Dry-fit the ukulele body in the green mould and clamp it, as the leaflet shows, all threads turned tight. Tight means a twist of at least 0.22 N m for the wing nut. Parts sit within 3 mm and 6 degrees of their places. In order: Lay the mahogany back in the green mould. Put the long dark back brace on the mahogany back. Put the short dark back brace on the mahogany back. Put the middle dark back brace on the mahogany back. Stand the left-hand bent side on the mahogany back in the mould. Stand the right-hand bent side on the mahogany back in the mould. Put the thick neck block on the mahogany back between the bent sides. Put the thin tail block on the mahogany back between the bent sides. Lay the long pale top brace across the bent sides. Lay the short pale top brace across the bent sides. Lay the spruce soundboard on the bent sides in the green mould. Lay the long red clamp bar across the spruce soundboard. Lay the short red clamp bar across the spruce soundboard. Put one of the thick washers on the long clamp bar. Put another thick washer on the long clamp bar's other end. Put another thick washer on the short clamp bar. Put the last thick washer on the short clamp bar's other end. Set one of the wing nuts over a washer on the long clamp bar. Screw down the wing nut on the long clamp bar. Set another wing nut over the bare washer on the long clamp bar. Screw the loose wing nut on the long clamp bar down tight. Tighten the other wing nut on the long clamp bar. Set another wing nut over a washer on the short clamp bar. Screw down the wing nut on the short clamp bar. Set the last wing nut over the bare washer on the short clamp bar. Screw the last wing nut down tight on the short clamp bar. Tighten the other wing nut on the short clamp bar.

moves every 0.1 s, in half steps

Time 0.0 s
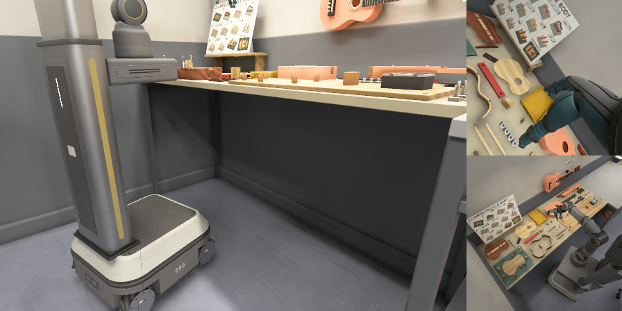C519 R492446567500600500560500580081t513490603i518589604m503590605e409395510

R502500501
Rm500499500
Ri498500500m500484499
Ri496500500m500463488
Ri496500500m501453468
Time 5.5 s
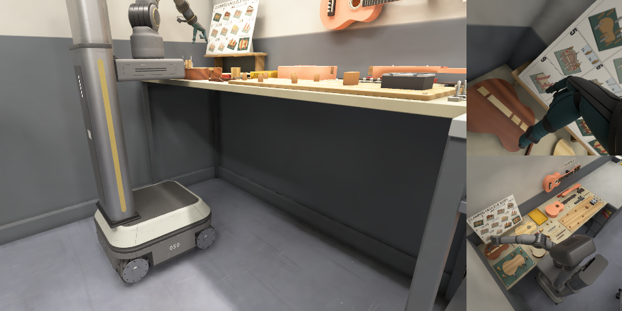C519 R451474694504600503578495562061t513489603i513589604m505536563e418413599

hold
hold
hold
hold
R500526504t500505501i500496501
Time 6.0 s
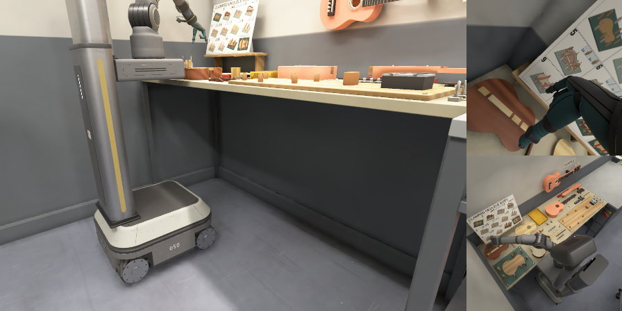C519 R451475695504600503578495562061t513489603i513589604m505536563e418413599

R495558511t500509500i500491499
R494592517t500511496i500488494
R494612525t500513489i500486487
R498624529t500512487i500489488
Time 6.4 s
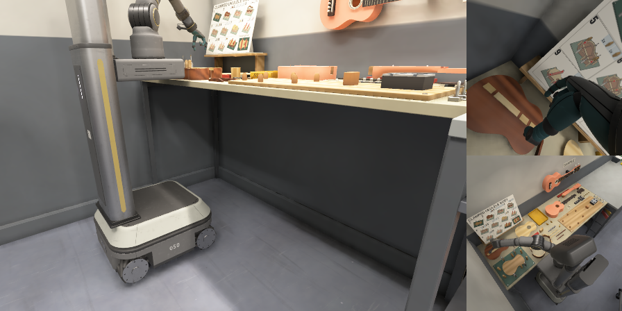C519 R450487697504600503578495562039t513503600i513573598m505536563e417418603

R501624533t500511491i500490493
R505608529t501511495i501490498
R508584526t501509498i501495500
R507552516t500504499i500496500
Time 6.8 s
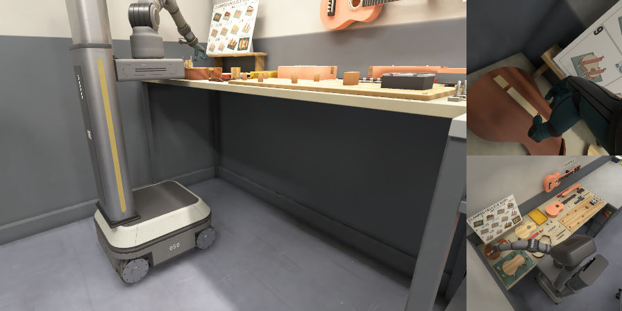C519 R450505703504600503578495562020t514516591i514562592m505536563e417429611

Rt500501500i500498500
R503508502
Rt500501500
Rt500501499i501497499m500500499
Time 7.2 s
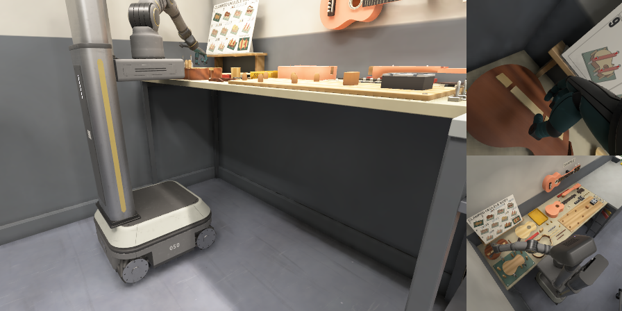C519 R451508704504600503578495562017t514518591i514560592m505536563e418432612

Rt500501500i500500499
Ri500501500
hold
R500496500
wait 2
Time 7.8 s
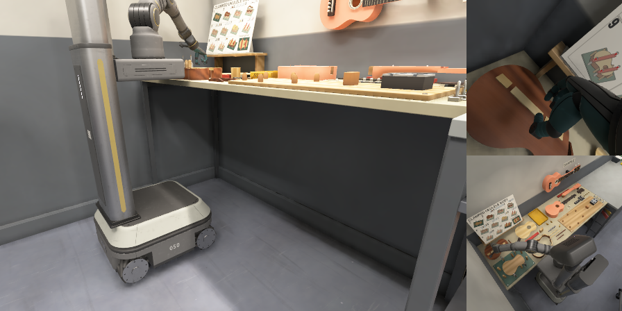C519 R451508704504600503578495562017t514519591i514560591m505536562e418432612

hold
R507514504
R514528508
R520546513
R522554514
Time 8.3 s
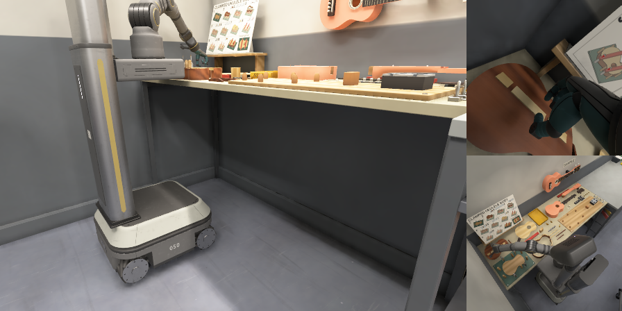C519 R452511705504600503578495562017t514519591i514560591m505536562e419436614

R519550512
R512540507
R505524503
hold
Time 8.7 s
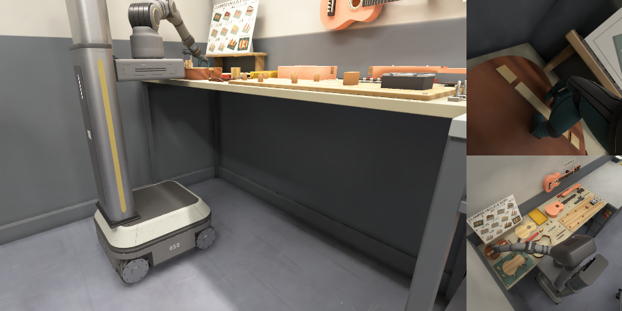C519 R454519707504600503578495562017t514519590i514560591m505536562e420442616

hold
hold
Rt501503500i500497500
Rt501505500i500495500
hold
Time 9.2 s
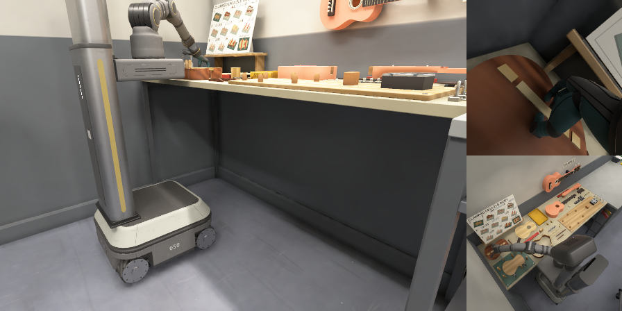C519 R454519707504600503578495562013t514521590i514558591m505536562e420442616

Ri501495500
Ri500499500
Rt500502501
Ri500501500
R501502498t500503500
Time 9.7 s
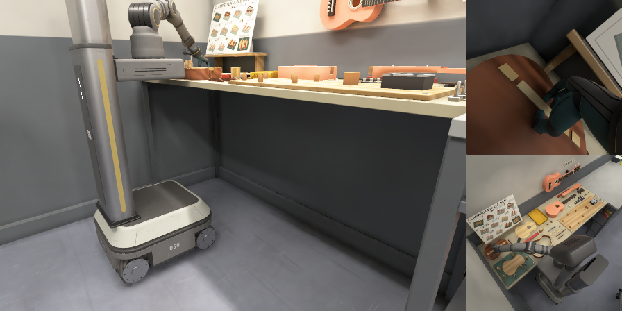C519 R454519707504600503578495562009t514525590i514556592m505536562e420443616

hold
Rt501503500
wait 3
Rt500501501
Rt500497500i500499500
Rt500500499i500497499
Rt500501499i500496498m500500498
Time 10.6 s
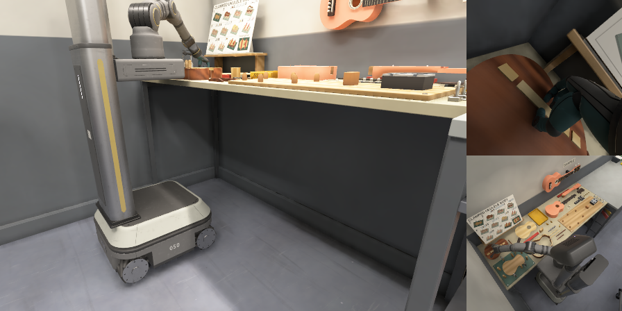C519 R455519707504600503578495562006t515527589i515555591m505536562e420443616

R501492498m501500497
R501480498
R501464498m500500497
R501454498t500503499i500497499
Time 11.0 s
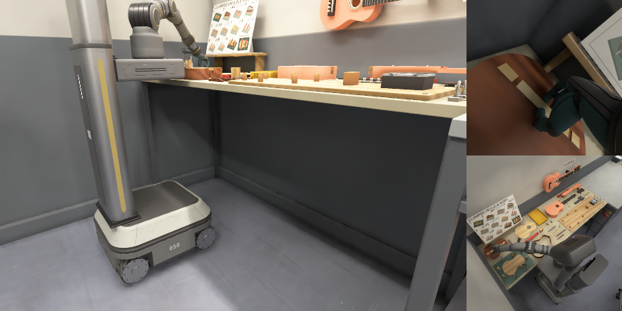C519 R454516707504600503578495562005t515527590i515554591m505536558e420441616

R501462498i500496499m500500497
Rt501504498i501496499
Rt501505498i501495499m500500498
Rm500500498
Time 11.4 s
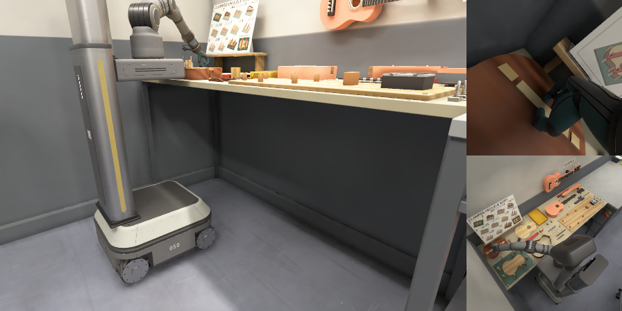C519 R454513707504600503578495562005t515527590i515554591m505536555e420439615

hold
Rt500506498i501494498m500501498
R494486494498500503500
R482466487493502507500
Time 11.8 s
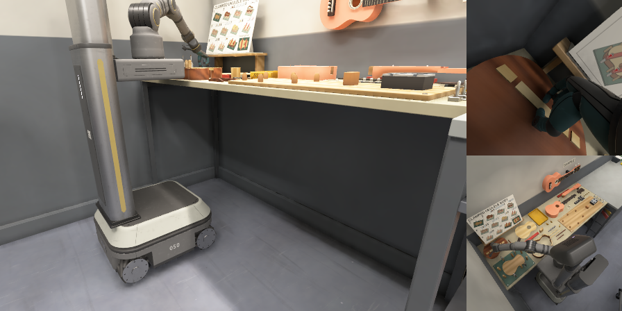C519 R454512707504600503578495562005t515527590i515553592m505537553e420438615

R471442478488502512500
R462426470486502515500
R456420461485502517500
R450420455486502515500
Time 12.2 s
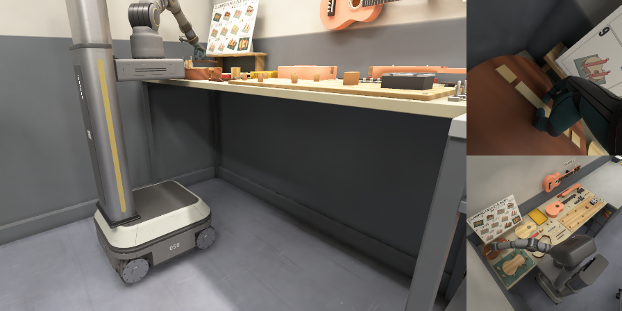C519 R448501702495600495579507561005t515527591i515553592m505537553e420431612

R447426449488502512500
R444436442
R439450434496500502500
R437462426501498498500
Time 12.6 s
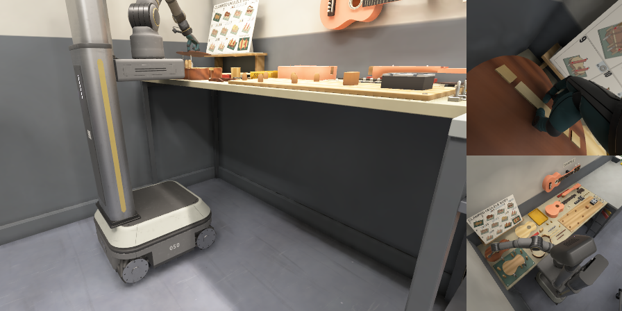C519 R439492694492599492579512560005t515527591i515553592m505537553e417419604

R433474421503498495500
R434482417507498493500
R432490416508498491500
R432496416509498489500
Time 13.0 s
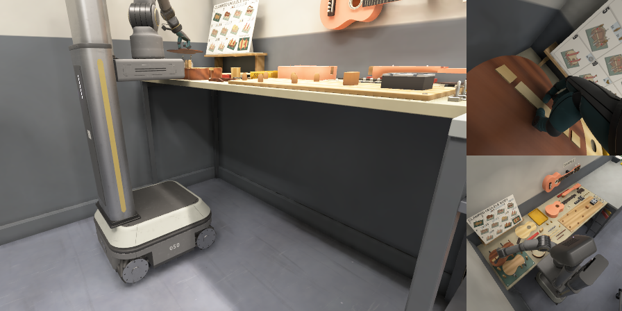C519 R427488680496600496579505562005t515527591i515553592m505537553e411408593

R432500416509498489500
R432504416508498491500
R438508422507498493500
R447510430506498494500
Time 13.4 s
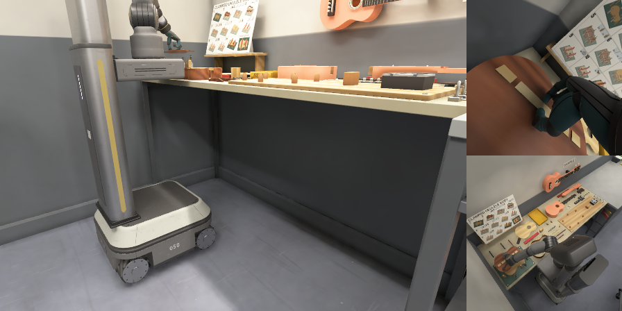C519 R417489668501600500578499562005t515527591i515553592m505537553e406402583

R462510448505498496500
R478506467
hold
hold
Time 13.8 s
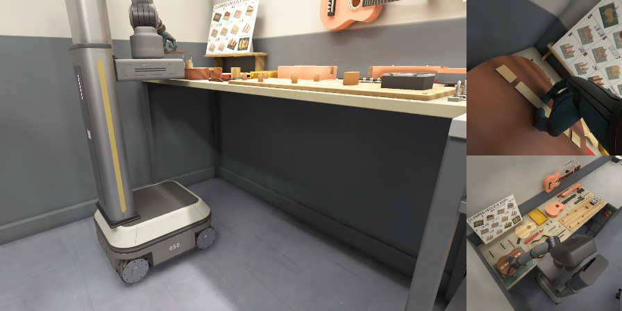C519 R412490662503600503577496563005t515527591i515553592m505537553e405400578

hold
hold
R503508499502504501500
R503520499503506502500t501507496
R501538498
